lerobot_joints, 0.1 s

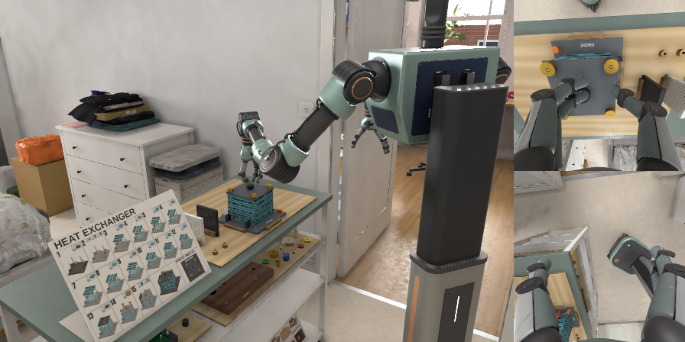R joints 36 -9 77 -9 -113 148, 583 -168 227, -1 -1 -100, -83 -56 1, 126, tips 0 -80 143, 12 78 144, -12 79 144. L joints 14 36 95 36 -108 -56, 471 425 197, 0 0 -100, -51 86 0, 30, tips 0 24 146, 12 -23 146, -12 -23 146. Torso joints 917. Base. Camera -940 847 759, 90 -28 -33, -31 -95 -3
{"right_j1.pos": 35.8, "right_j2.pos": -9.5, "right_j3.pos": 76.7, "right_j4.pos": -8.6, "right_j5.pos": -113.0, "right_j6.pos": 148.3, "right_grip.pos": 100, "right_thumb_x.pos": 0.0, "right_thumb_y.pos": -79.9, "right_thumb_z.pos": 142.7, "right_index_x.pos": 11.5, "right_index_y.pos": 78.5, "right_index_z.pos": 143.9, "right_middle_x.pos": -11.5, "right_middle_y.pos": 78.8, "right_middle_z.pos": 143.9, "left_j1.pos": 13.6, "left_j2.pos": 35.5, "left_j3.pos": 95.2, "left_j4.pos": 36.4, "left_j5.pos": -107.7, "left_j6.pos": -56.0, "left_grip.pos": 24, "left_thumb_x.pos": 0.0, "left_thumb_y.pos": 24.4, "left_thumb_z.pos": 145.6, "left_index_x.pos": 11.5, "left_index_y.pos": -23.2, "left_index_z.pos": 146.2, "left_middle_x.pos": -11.5, "left_middle_y.pos": -23.2, "left_middle_z.pos": 146.5, "t1.pos": 916.9, "forward.pos": 0.0, "left.pos": 0.0, "turn_left.pos": 0.0}

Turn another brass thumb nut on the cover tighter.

{"right_j1.pos": 35.8, "right_j2.pos": -9.5, "right_j3.pos": 76.9, "right_j4.pos": -8.6, "right_j5.pos": -113.1, "right_j6.pos": 148.2, "right_grip.pos": 100, "right_thumb_x.pos": 0.0, "right_thumb_y.pos": -79.0, "right_thumb_z.pos": 143.0, "right_index_x.pos": 11.5, "right_index_y.pos": 78.8, "right_index_z.pos": 143.7, "right_middle_x.pos": -11.5, "right_middle_y.pos": 79.1, "right_middle_z.pos": 143.7, "left_j1.pos": 19.4, "left_j2.pos": 31.0, "left_j3.pos": 89.3, "left_j4.pos": 31.1, "left_j5.pos": -108.7, "left_j6.pos": -33.9, "left_grip.pos": 25, "left_thumb_x.pos": 0.0, "left_thumb_y.pos": 24.3, "left_thumb_z.pos": 145.7, "left_index_x.pos": 11.5, "left_index_y.pos": -23.3, "left_index_z.pos": 146.3, "left_middle_x.pos": -11.5, "left_middle_y.pos": -23.9, "left_middle_z.pos": 146.3, "t1.pos": 916.9, "forward.pos": -0.1, "left.pos": 0.0, "turn_left.pos": 0.0}
